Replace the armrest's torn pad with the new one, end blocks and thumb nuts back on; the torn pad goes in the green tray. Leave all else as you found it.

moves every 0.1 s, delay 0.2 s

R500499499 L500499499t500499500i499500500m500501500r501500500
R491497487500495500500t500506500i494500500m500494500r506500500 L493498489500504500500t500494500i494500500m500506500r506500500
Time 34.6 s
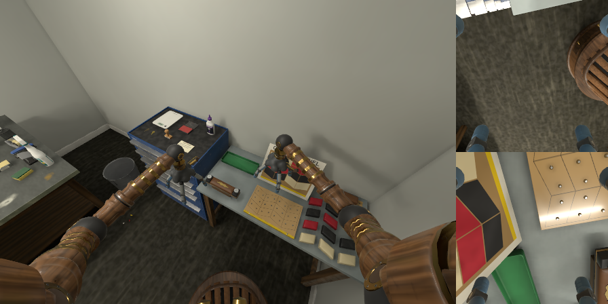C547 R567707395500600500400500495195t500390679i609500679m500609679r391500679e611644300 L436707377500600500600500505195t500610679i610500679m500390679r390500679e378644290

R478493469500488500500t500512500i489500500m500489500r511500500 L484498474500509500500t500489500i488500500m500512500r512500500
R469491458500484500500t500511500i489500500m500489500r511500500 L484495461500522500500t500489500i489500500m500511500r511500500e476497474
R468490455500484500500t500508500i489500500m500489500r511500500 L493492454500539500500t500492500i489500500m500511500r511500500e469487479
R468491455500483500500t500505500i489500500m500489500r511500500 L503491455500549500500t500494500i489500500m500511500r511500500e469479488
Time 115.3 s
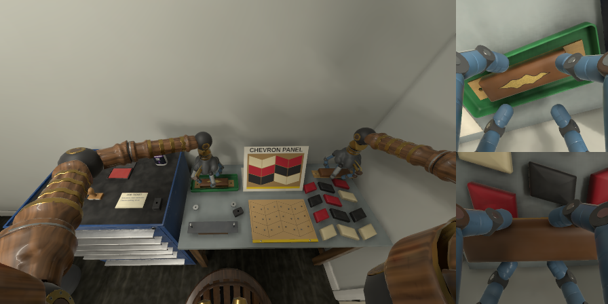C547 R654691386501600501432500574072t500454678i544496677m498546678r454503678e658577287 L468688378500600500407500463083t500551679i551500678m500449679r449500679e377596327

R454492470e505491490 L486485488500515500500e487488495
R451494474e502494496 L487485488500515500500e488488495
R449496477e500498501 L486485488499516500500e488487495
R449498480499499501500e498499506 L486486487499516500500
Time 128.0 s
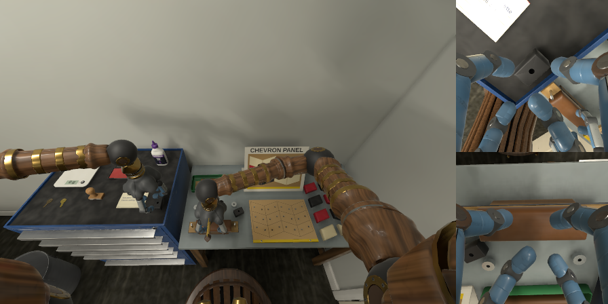C547 R480691319500600500430500572070t500455679i543500678m500545679r496500655e581612342 L418659332501600500498500600070t500545679i543500679m500455679r494500660e333558279

R505495502500494500500r511500487 Lr504500497
R514489507500483500500r510500486 Lr504500497
R524488514500474500500r509500486 Lr504500497
R534492521500469500500r508500486e533466504 Lr504500496
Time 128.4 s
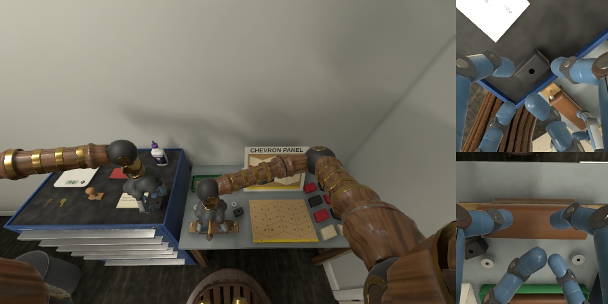C547 R482689320500600500422500563070t500455679i543500678m500545679r510500639e583608343 L418659332501600500498500600070t500545679i543500679m500455679r498500656e333558279

R539497524500468501500r507500487e538463501 Lr504500496
R541501525500469500500r507500489e537467497 Lr504500496
R540505525500467500500r506500490 Lr504500496
R538511524499465500500r506500491 Lr504500496
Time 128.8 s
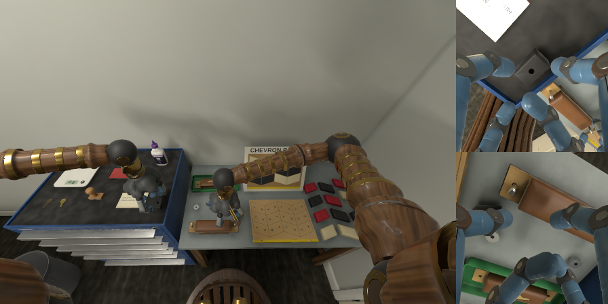C547 R496687329500600500403500525070t500455679i543500678m500545679r519500624e595596344 L418658332501600500498500600070t500545679i543500679m500455679r503500653e333558279

R531518519500466499500 Lr504500496
R521525512500469499500e505490500 Lr503500496
R511522506500478500500e499497501 Lr503500496
Re499499501 Lr503500496
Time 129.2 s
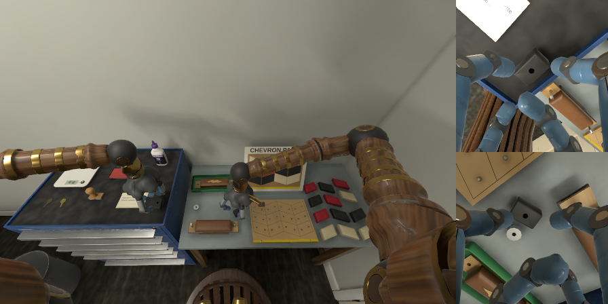C547 R510694339500600500403500474070t500455679i543500678m500545679r525500614e607586341 L418658332501600500498500600070t500545679i543500679m500455679r507500648e333558279

R501501499501498500500 Lr503500496
Lr503500496
Lr503500496
R501506499 L501505499500499501500r503500496
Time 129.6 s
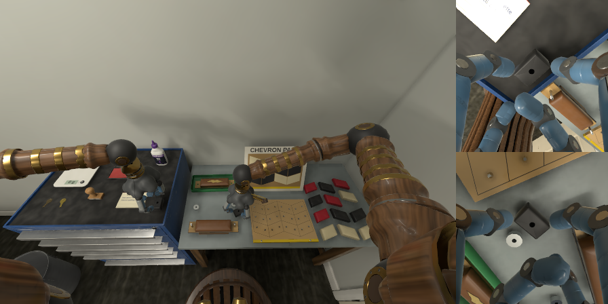C547 R512698340500600500408500460070t500455679i543500678m500545679r525500614e607585342 L418658332501600500498500600070t500545679i543500679m500455679r511500643e333558279

R500518499500498500500 L500517500500498501500r503500496
R500526499 L500526500500497500500r503500496
R501528499500499500500 L501528499r503500496
R501523499 L501522498r503500496
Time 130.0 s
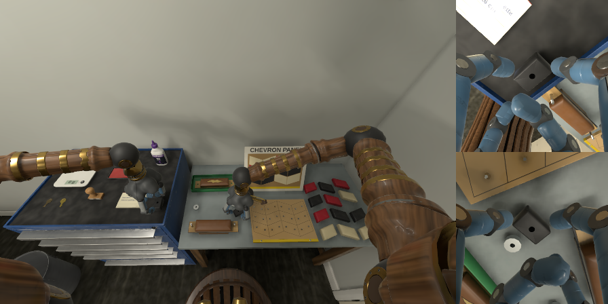C547 R512705340500600500409500458070t500455679i543500678m500545679r525500614e605589342 L417665333500600499495501600070t500545679i543500679m500455679r515500638e333563280

R501516498 L501514498r503500496
R501508498 L501507499r503500496
R501502499 L502503498r502500496
Lr502500496
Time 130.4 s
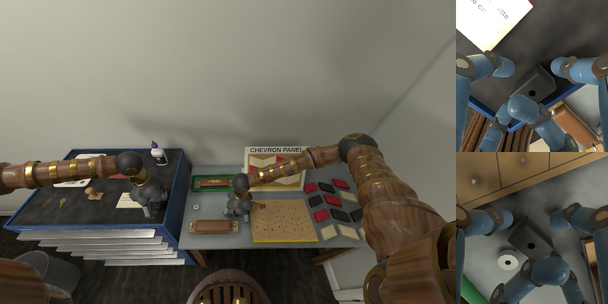C547 R512713339501600500409500458070t500455679i543500678m500545679r525500614e604594341 L417672332500600499495501600070t500545679i543500679m500455679r518500634e333568280

Lr502500496
Lr502500496
Lt500498501m500502500r502500495
Lr502500495
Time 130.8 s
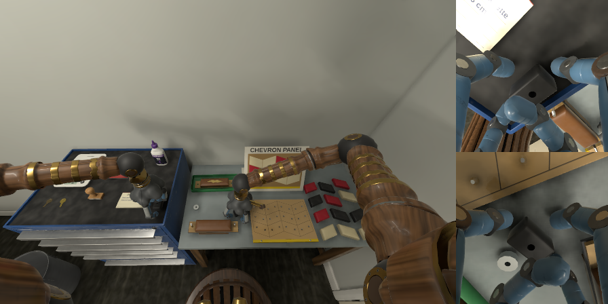C547 R512713340500600500409500458070t500455679i543500678m500545679r525500614e604595341 L417673332500600500495500600070t500545679i543500679m500455679r521500628e333568281

Lt500497501m500502500r502500495
Lt500496500m500502500r502500495
Lt500495499m500502500r502500495
Lt500494499m500502500r502500495
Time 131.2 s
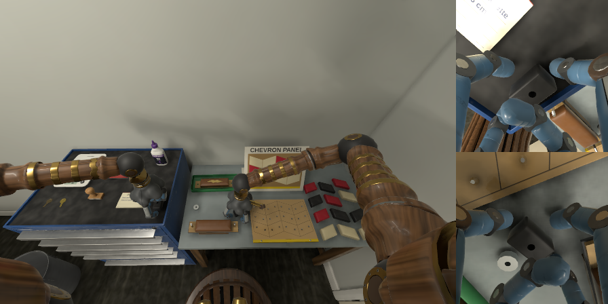C547 R512713340500600500409500458070t500455679i543500678m500545679r525500614e604594341 L417673332500600500495500600064t500541680i543500679m500458679r523500622e333568281

Lt500495499m500502500r502500495
Lt500495499m500502500r502500495
Lm500502501r501500496
Lm500502500
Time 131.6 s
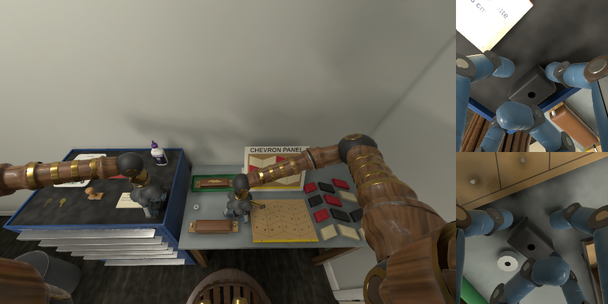C547 R512713340500600500409500458070t500455679i543500678m500545679r525500614e604594340 L417673332500600500495500600056t500535679i543500679m500460679r525500617e333568281

Lt500499500m500502500
Lm500503500r500500499
hold
Lm500503500
Rt500513500m500491501 Lt500499500m500503500
Lt500498500
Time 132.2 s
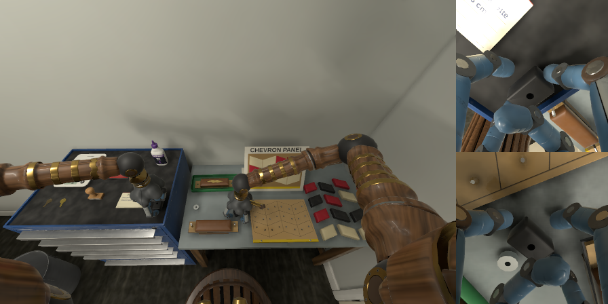C547 R512713340500600500409500458070t500455679i543500678m500545679r525500614e604594341 L417673332500600500495500600051t500533679i543500679m500463680r526500614e333568281

Rm500490500 Lt500496499m499504499
Rm500493499 Lm499505499
Rm500494499 Lt500495498m499505498
Rt500502500m500491498 Lt500496498m500506498
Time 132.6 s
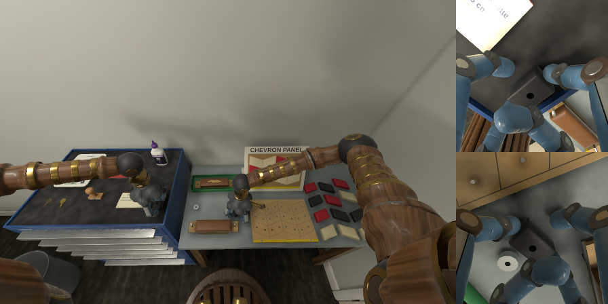C547 R512713340500600500409500458049t500467679i543500678m500536680r525500614e604594341 L417673332500600500495500600049t500532679i543500679m500464680r526500614e333568281

Rt500504499m500489497 Lt500497498
Rt500506497m500488495
Rt500508496m500487494
Rt500510495m500488494
Rt500512494
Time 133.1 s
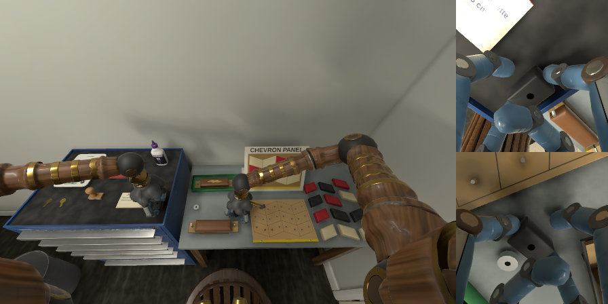C547 R512713340500600500409500458047t500466680i543500678m500533680r525500614e604594341 L417673332500600500495500600048t500532679i543500679m499464680r526500614e333568281

hold
hold
R501490499500497500500 L505487498
R501479499500492500500e500479506 L512476495
